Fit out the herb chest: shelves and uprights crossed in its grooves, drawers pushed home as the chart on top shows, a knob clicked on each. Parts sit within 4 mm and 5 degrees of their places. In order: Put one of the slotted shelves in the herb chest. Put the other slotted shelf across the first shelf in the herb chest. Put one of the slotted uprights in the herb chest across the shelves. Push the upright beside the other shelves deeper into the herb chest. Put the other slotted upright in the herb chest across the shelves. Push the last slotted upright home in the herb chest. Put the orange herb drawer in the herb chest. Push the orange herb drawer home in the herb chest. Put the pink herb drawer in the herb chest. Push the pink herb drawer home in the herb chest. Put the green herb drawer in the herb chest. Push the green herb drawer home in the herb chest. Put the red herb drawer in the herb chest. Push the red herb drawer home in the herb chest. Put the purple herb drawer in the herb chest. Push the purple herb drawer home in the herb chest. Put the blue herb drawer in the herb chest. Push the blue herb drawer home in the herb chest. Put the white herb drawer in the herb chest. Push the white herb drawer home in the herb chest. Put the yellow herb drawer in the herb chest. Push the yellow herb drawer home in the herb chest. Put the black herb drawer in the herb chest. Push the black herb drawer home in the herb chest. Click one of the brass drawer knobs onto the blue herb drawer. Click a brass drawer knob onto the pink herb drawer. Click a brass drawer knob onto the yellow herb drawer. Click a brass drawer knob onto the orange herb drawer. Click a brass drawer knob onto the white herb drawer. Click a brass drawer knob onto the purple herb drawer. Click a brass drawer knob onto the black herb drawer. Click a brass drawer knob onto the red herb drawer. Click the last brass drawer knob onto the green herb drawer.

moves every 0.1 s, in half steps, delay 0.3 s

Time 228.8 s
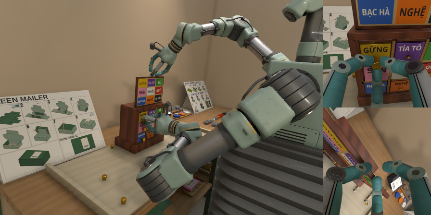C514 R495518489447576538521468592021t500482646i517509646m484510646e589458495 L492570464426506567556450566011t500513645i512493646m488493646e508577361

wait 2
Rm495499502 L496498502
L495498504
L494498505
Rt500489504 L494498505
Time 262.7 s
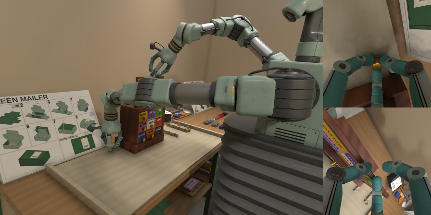C514 R495518489447576538521468592021t500482646i517509646m484509647e589458494 L452607462499599514411493544014t500514647i513493647m486492647e497528402

hold
Lt500488494i485508491
hold
hold
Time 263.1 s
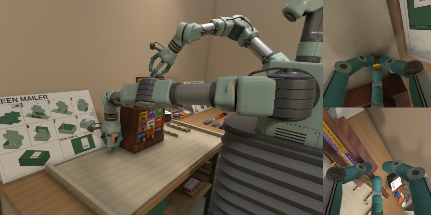C514 R495518489447576538521468592021t500482646i517509646m484509647e589458494 L452607462499599514411493544011t500513646i511494646m487493646e498529403

L504482494
L502464486
L506442469502504499500
L517430451504510498500
Re490512502 L545432444509522496500e449422392
L572440445513532494500e459428385
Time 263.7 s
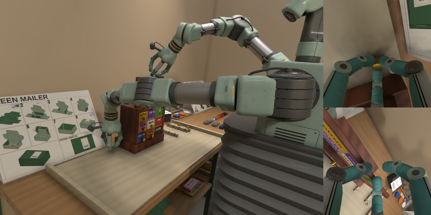C514 R495518489447576538521468592021t500482646i517509646m484510647e589458494 L452606462499599514411493544011t500513646i511494646m487493646e496527401

L597444452519544494500
L616442452524554494500
L631432454531564495500
Rm492500502 L638424460534572498500e489482380
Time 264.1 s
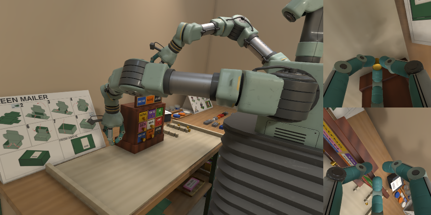C514 R495518489447576538521468592021t500482646i517509646m484510647e589458494 L458595453502598518416492553011t500513646i511494646m487493646e487513383

L632416476540576506500e496488399
L622408498544578520500
L601406524547572536500
Rm492499503 L578410555548562557500
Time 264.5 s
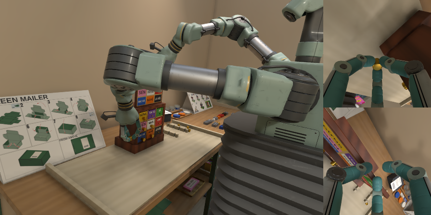C514 R495518489447576538521468592021t500482646i517509646m484510647e589458494 L479584446513594532438483577011t500513646i511494646m487493646e483507361

L553428573546544572500
Rt500488503 L536454574541524576500e497528532
L522474569536508574500e494570545
Re489510500 L516494561534494575500e497610561
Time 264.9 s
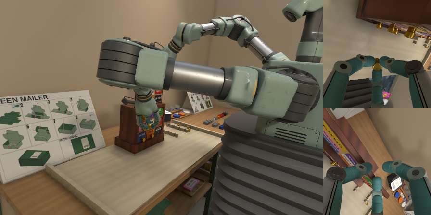C514 R495518489447576538521468592021t500482646i517509646m483510647e589458494 L497568448513586550480453586011t500513646i511494646m487493646e484505351

L516504559536482580500e507626589
Rt500490504 L520518554540474583500e520636607
L527526549543468586500e541658620
L531530543542468584500
